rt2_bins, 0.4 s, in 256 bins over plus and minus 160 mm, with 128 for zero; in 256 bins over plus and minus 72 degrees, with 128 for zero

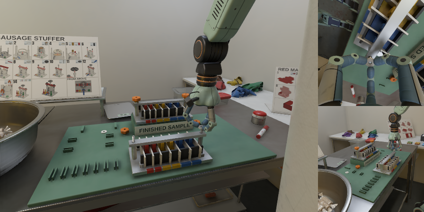R 330 -55 969, 0 -2 -100, 99 -12 1, 18, tips 0 -19 133, 13 7 132, -15 8 132. Base. Camera -62 267 1225, 86 -36 -35, -38 -92 2

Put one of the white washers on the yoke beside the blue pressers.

0 128 128 123 128 129 127 251 128 128 128 129 128 129 128 128 128 128 128 128
